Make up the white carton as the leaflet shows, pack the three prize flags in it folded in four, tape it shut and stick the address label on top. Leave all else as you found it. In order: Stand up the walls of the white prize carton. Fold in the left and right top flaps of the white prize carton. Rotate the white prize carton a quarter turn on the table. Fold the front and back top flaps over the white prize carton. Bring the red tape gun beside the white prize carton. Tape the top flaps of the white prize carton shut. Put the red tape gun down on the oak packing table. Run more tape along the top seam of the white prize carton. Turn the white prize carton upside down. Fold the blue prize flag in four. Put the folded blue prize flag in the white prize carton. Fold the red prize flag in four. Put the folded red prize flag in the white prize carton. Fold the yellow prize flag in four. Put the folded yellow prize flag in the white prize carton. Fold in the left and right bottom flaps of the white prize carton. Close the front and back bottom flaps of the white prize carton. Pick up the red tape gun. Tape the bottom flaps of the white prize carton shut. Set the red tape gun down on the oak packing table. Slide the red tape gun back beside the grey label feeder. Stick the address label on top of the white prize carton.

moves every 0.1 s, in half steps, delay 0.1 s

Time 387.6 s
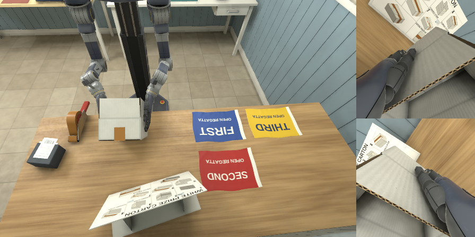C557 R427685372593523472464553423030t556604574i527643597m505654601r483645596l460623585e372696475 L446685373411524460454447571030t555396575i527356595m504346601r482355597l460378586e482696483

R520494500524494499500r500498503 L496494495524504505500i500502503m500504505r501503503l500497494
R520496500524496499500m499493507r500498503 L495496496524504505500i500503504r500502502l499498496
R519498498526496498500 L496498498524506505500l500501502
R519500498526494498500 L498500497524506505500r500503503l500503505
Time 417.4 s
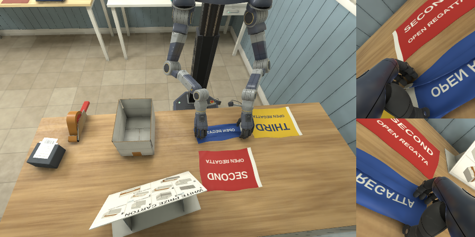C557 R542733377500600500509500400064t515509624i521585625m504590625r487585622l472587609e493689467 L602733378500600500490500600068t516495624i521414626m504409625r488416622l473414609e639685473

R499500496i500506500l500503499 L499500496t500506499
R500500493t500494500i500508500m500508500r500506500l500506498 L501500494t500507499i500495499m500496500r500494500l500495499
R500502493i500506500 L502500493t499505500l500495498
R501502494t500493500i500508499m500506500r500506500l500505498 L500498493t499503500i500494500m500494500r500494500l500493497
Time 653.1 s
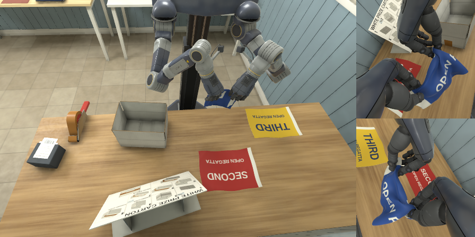C557 R540655384498597526568520430000t516540625i522553627m504551625r488547621l472549609e475658405 L565656385497597526560481577000t516464625i521448626m504449626r487453622l472451609e632652424

B501447491
B501442490
B501438490
B502435490
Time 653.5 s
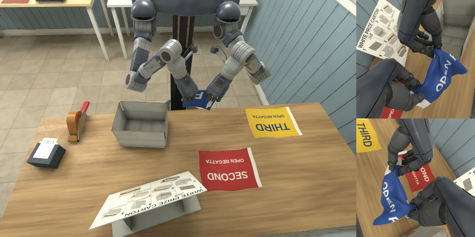C557 R511655382499597526567520428000t516540625i522553627m504551625r488547621l472549609e449658405 L537655382499597526562481576000t516464625i521448626m504449626r487453622l472451609e607652420

B502434490
B501434490
B501437490
B501440490
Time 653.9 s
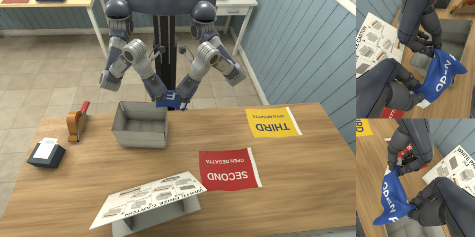C557 R478655380500597526564520426000t516540625i522553627m504551625r488547621l472549609e417658405 L503656380500597526565480574000t516464625i521448626m504449626r487453622l472451609e575652416

B501445491
B501452492
B501460493
B501468495
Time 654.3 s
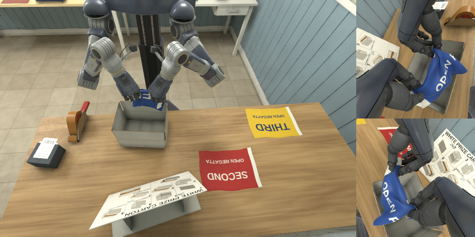C557 R451655380501597526562520424000t516540625i522553627m504551625r488547621l472549609e390658407 L476655379501597526567480572000t516464625i521448626m504449626r487453622l472451609e548652413

B501477497
B501487498
hold
hold
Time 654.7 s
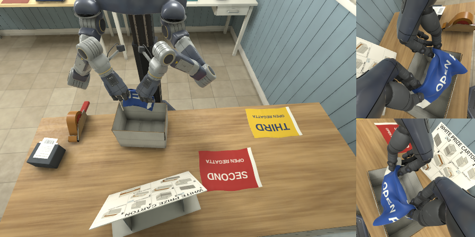C557 R441655380501597526561520424000t516540625i522553627m504551625r488547621l472549609e379658407 L466655379501597526567480571000t516464625i521448626m504449626r487453622l472451609e536652412

hold
hold
hold
hold
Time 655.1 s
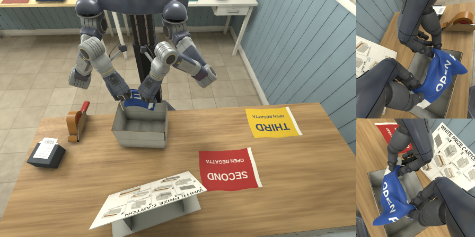C557 R443655380501597526561520424000t516540625i522553627m504551625r488547621l472549609e379658407 L468655379500597526567481571000t516464625i521448626m504449626r487453622l472451609e536652412

hold
hold
hold
R500516493497500500500e485502504 L501516494497500500500e510500507
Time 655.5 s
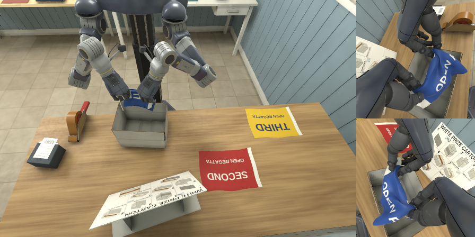C557 R442655380501597526561520424000t516540625i522553627m504551625r488547621l472549609e379658407 L468655379500597526567480571000t516464625i521448626m504449626r487453622l472451609e536652412

R498534484496498501500e470504507 L499534486494498499500e519502515
R497540480496498501500e466504511 L498542481e515510516
R498540481494498499500e468504511 L499542483496498501500
R498542484494498499500e478514514 L499542486494498499500
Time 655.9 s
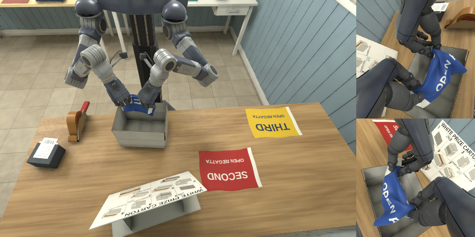C557 R443662376500597523562518424000t516540625i522553626m504551625r488547621l472549609e374659409 L467663375500597524567482572000t516464625i521448626m504449626r487453622l472451609e539653414

R497544487e488522517 L500542490494498499500
R498544491497500500500 L500544493
R499544496 L500546497
R499546498 L500544500
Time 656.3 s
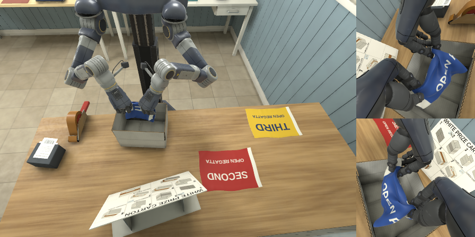C557 R443672373500598521563516424000t516540625i522553626m504551625r488547621l472549609e371663412 L467673373500598521566484574000t516464625i521448626m504449626r487453622l472451609e539658418

R498546501 L500544503
R498546504 L500544503
R498544504 L500544503
R499544506502500499500 L499544506502500499500e490532520
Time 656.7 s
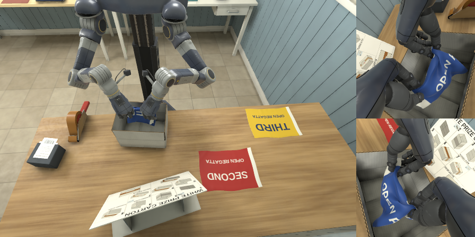C557 R443684373500598521563516424000t516540625i522553626m504551625r488547621l472549609e370671418 L467684373500598521566484574000t516464625i521448626m504449626r487453622l472451609e538666423

R499544508504500499500 L500544510504500499500e489530518
R498544514508500501500 L499544516509500498500e494522515
R497542520513500500500 L500542520513498497500
R499538521516500501500 L500538523514500499500
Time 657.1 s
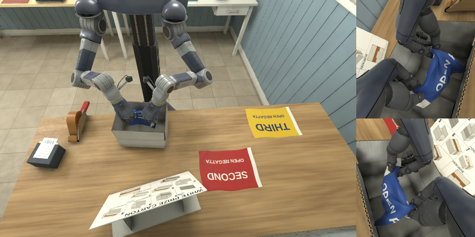C557 R443693375500597526563520425000t516540625i522553626m504551625r488547621l472549609e370674421 L467693375501596526565479573000t516464625i521448626m504449626r487453622l472451609e537671427

R500538523514500502500 L500538523514500499500
R500540523514500502500 L501540522514500499500
R499542521514500502500 L500540520514500499500
R499542518508500501500 L499542518508500497500
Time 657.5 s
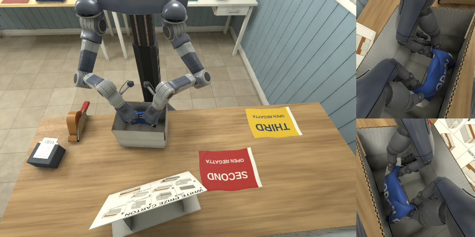C557 R443702380499593537562529428000t516540625i522553626m504551625r488547621l472549609e371678424 L467702380501593537565471570000t516464625i521448626m504449626r487453622l472451609e536675430

R499542516 L499542516
R498542511497500502500 L500542510496500498500
R500540503492498503500 L500540503492500496500e501512517
R500536490487498503500 L498536491488500497500
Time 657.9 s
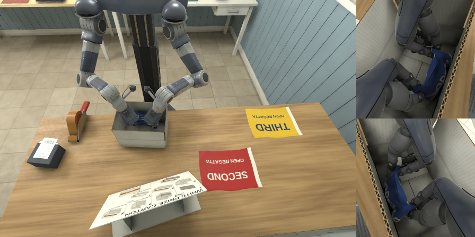C557 R443712383498593538562531428000t516540625i522553626m504551625r488547621l472549609e371682429 L467712382503593538564469570000t516464625i521448626m504449626r487453622l472451609e534679434

R498532481482500503500 L500530480482502499500
R498526474480500503500 L501528474480502497500
R498524471478498501500 L498526471480500497500
R499524468480498500500 L499524468479500499500
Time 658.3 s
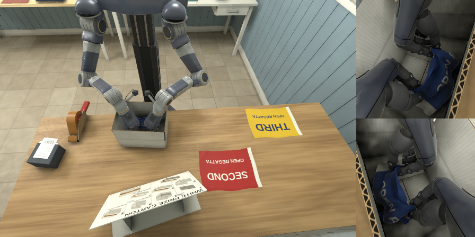C557 R443719377495597525562522425000t516540625i522553626m504551625r488547621l472549609e371685432 L467719377505597525564477573000t516464625i521448626m504449626r487453622l472451609e534681437

R497526467483500501500 L500524467480502500500
R499526466483500501500 L500524467483502501500
R499522468483500501500 L500524470484500499500
R498512481 L501514482490500500500
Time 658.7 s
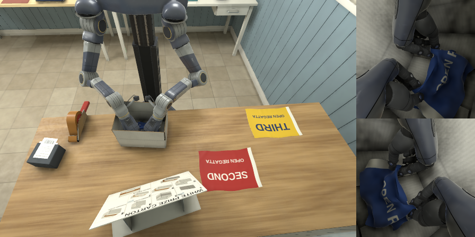C557 R442725369495599512562513423000t516540625i522553626m504551625r488547621l472549609e372686434 L467725369505599512565487575000t516464625i521448626m504449626r487453622l472451609e532683439

R499504496494500499500
R498498501 L500498500
hold
hold
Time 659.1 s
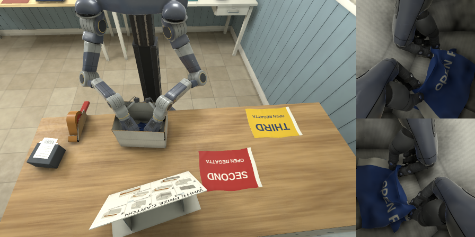C557 R442726367495600508562510423000t516540625i522553626m504551625r488547621l472549609e372686435 L467726367505599509565490575000t516464625i521448626m504449626r487453622l472451609e532684440

R497498502 L502498503
Rt500512495i498494497m500499498r499504501l499504501 Lt500488496i499506498m500502499r500496500l499496501
R497498502t500499498i499506500m500508500r499511501l499512501 L502498503t500499498i500495499m499492499r499486501l498487501
R497494502t499488499i499511499m500512500r500514500l500518500 L502494503t499508500i499489500m500488500r500484500l499480501
R498470504502500499500t499485500i500515500m500514500r500515500l500515500 L502470503t500511500i499489499m500487499r501489499l501486499
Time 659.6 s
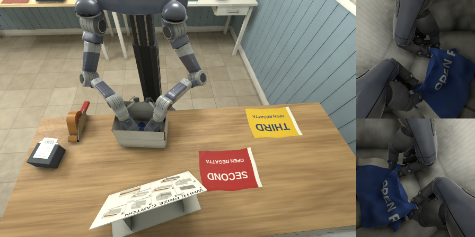C557 R442726367495600508562510423000t516541624i521556627m504554625r487552622l471554610e372687435 L468726367505599509565490575002t515463624i521446626m504446626r487448622l471446610e532684440

R499444506503500498500i500509499m500509500r501511500l501507499 L500446503501500502500t500510501i500488499m500491500r501492499e514480479
R499434506505500496500t500495500i500503499r500506500l501504499 L499434506504500505500t500504500i500494499l501497499e515474473
R500434507505500496500t500499500 L499434508505500504500
R500436510506500495500 L498436511507500502500
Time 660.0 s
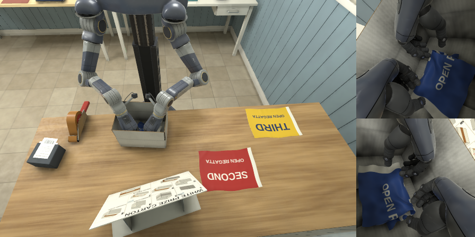C557 R442716368497599510562510423026t515527624i521567625m504567625r488567622l472568609e371684432 L468716368504599510565490575025t515473624i521433625m504433625r488434621l472432609e534681437

R500436513508500497500 L500436513508500504500
R498436514508498497500e494472469 L500436513508500504500
R498436511508500497500 L498436511507500502500
R498436511506500498500 L498436511504500502500
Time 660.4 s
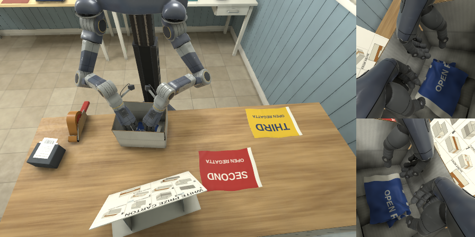C557 R442702370499599515563512423026t515526624i521567625m504567625r487567622l473570609e370680427 L468702370501599516565487575025t515473624i521433625m504433625r488433622l472431609e536676432

R500436510 L500436510504500502500e510468470
R500434510503500500500 L500434510
R500434510 L500434510503500500500
R500436510503500500500 L500436510
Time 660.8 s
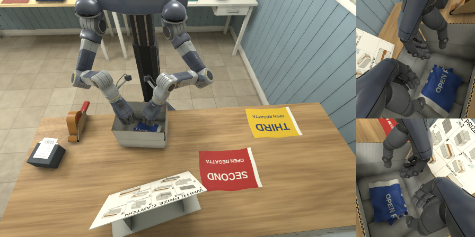C557 R442688372500598518563514424026t515526624i521567625m504567625r487567622l473570609e370674420 L468688372500598518566486574025t515473624i521433625m504433625r488433622l472431609e538669426

R500436510 L497436510502500499500
R499436508 L497436510504500499500
R499440508503500500500e502462473 L499440508
R499464508 L500464507
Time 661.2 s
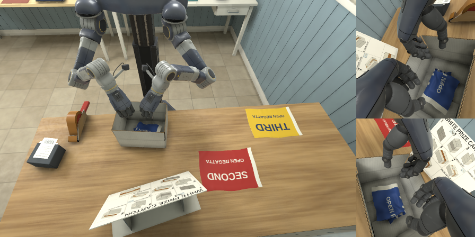C557 R442673374500598520563515424026t515526624i521567625m504567625r487567622l473570609e372667414 L468673374500598520565485574025t515473624i521433625m504433625r488433622l472431609e538662419

R498488504 L501488504
R500498503
L498500501
hold
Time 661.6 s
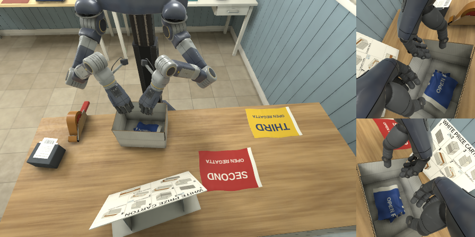C557 R442669375500598521563516424026t515526624i521567625m504567625r487567622l473570609e372663412 L468669374500598521566484574025t515473624i521433625m504433625r488433622l472431609e538659417

hold
hold
L498500501
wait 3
B500502500
B500508501
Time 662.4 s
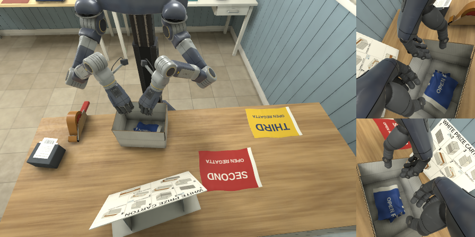C557 R442669375500598521563516424026t515526624i521567625m504567625r487567622l473570609e372663412 L468669374500598521566484574025t515473624i521433625m504433625r488433622l472431609e538659417

B499516502
B498525503
B498533505
B498540506
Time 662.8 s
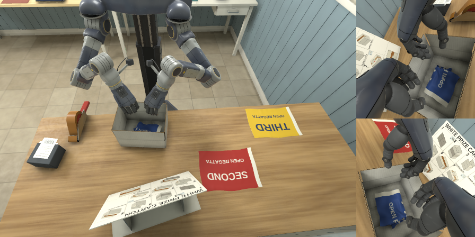C557 R450669375500598521564516424026t515526624i521567625m504567625r487567622l473570609e379663412 L476669374500598521565484574025t515473624i521433625m504433625r488433622l472431609e545659418

B498547507
B497552507
B497556508
B497560508
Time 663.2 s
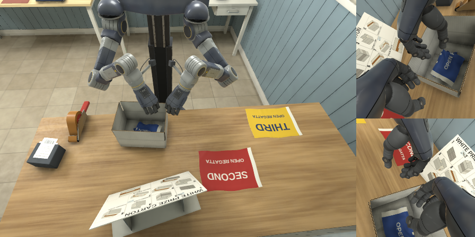C557 R479669375499598521565516426026t515526624i521567625m504567625r487567622l473570609e408663410 L505669376500598521563484576025t515473624i521433625m504433625r488433622l472431609e574659421

B497562508
B496563509
B496564509
B497563509
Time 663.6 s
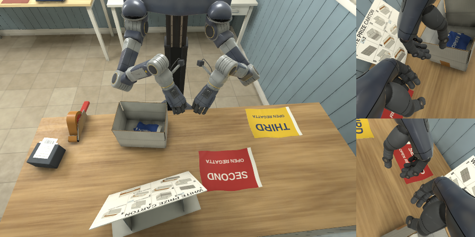C557 R507669377499598521567516428026t515526624i521567625m504567625r487567622l473570609e431663410 L533669378499598521561484577025t515473624i521433625m504433625r488433622l472431609e596659424

B497560509
B497557508
B497553507
B497547506
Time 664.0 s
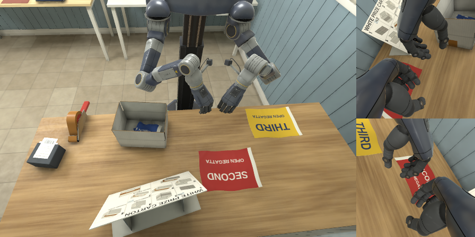C557 R537669379498598521569516429026t515526624i521567625m504567625r487567622l473570609e460663410 L562669380498598521559484579025t515473624i521433625m504433625r488433622l472431609e625659429

B498540506
B498533505
B499526504
B499518502
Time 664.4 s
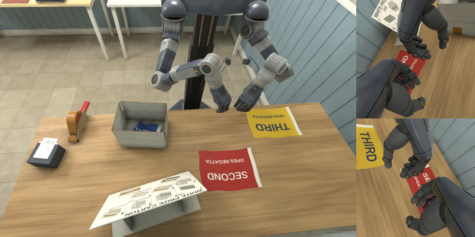C557 R556669381498598521570516431026t515526624i521567625m504567625r487567622l473570609e480663410 L581669383498598521558484580025t515473624i521433625m504433625r488433622l472431609e645659432

B499509501
hold
hold
hold
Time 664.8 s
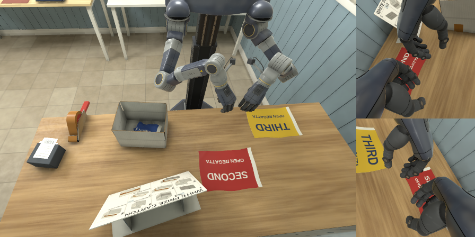C557 R559669381498598521570516431026t515526624i521567625m504567625r487567622l473570609e485663411 L585669383498598521558484580025t515473624i521433625m504433625r488433622l472431609e650659433

hold
hold
hold
hold
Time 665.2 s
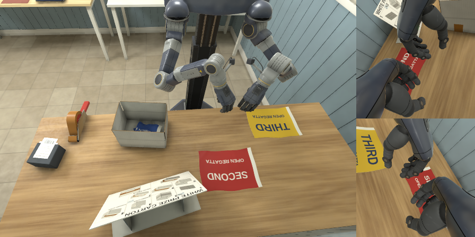C557 R559669381498598521570516431026t515526624i521567625m504567625r487567622l473570609e485663411 L585669383498598521558484580025t515473624i521433625m504433625r488433622l472431609e650659433

hold
R491522482497502500500 L508522484497498500500
R486544463493504500500 L519544465493496498500
R485552454492506499500 L523550457492496499500
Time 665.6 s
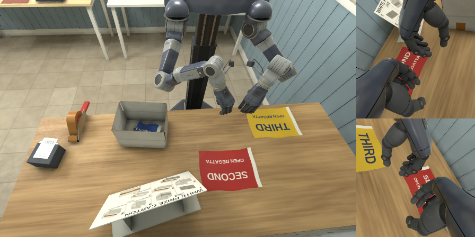C557 R558672378498598519570515430026t515526624i521567625m504567625r487567622l473570609e485664411 L586672380498598519557485581025t515473624i521433625m504433625r488433622l472431609e650660434

R485552454492506499500 L523550457492496499500
R484552457492506499500 L522550460492496499500
R484550457492506499500 L522550460492496499500
R484550457492506499500 L522550460492494499500
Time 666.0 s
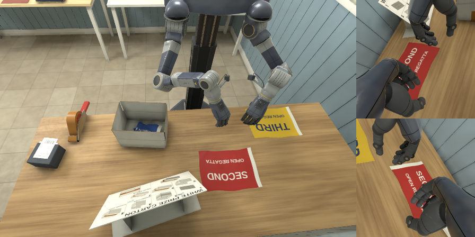C557 R555684367499599514566511426026t515526624i521567625m504567625r487567622l473570609e482669416 L591684370498599514554489583025t515473624i521433625m504433625r488433622l472431609e649666438

R484550457493506500500 L522550460492494499500e497512510
R484550457493506500500 L522550460492496499500
R486550455490506500500 L522550460490496497500
R484552457490506500500e496508508 L520550460490496497500
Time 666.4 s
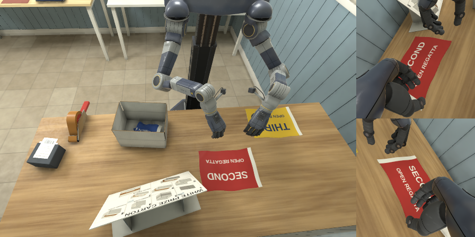C557 R552696356499600508563507423026t515526624i521567625m504567625r487567622l473570609e481673419 L597696360499600508551494586025t515473624i521433625m504433625r488433622l472431609e649669441

R484550457492506499500 L520550460492496499500
R484550457492506499500 L521550461492496499500
R486552458492504499500 L521550461492496499500
R488556464494504499500 L517556467494496499500
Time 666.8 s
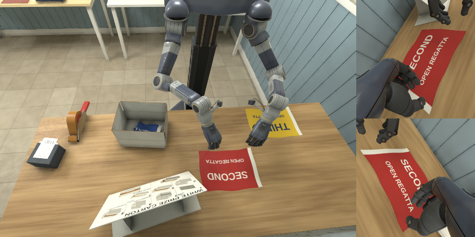C557 R548709345500600502560501420026t515526624i521567625m504567625r487567622l473570609e482675421 L602709350500600502548499588025t515473624i521433625m504433625r488433622l472431609e645673441

R491560472 L512562473
R495564476497502500500 L507564480497500500500
R495566481497500500500 L503566485497500500500e485506494
R497568490 L502568489
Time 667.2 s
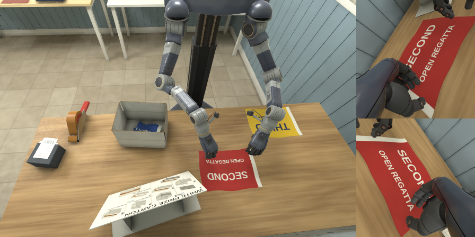C557 R547722339500600501558501419026t515526624i521567625m504567625r487567622l473570609e484677422 L604722344500600500548500588025t515473624i521433625m504433625r488433622l472431609e642675440

R498564497 L501564494
R498538501 L500538500
R498510501
hold
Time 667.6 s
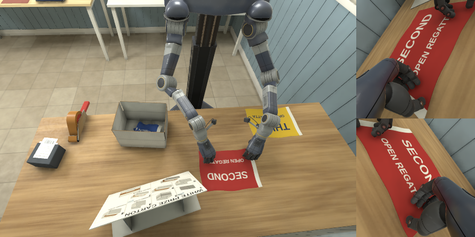C557 R546733338500600500559500419026t515526624i521567625m504567625r487567622l473570609e487678423 L605733343500600500547500588025t515473624i521433625m504433625r488433622l472431609e639677440

R500498503
hold
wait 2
L500496503
hold
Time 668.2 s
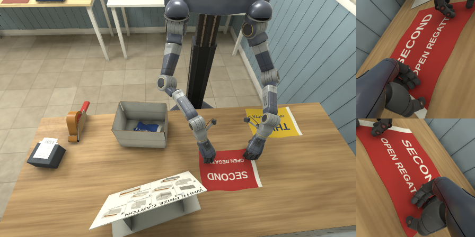C557 R546733338500600500559500419026t515526624i521567625m504567625r487567622l473570609e487678423 L605733343500600500547500588025t515473624i521433625m504433625r488433622l472431609e639677440

hold
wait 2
L498500501
R500500503 L498502501
hold
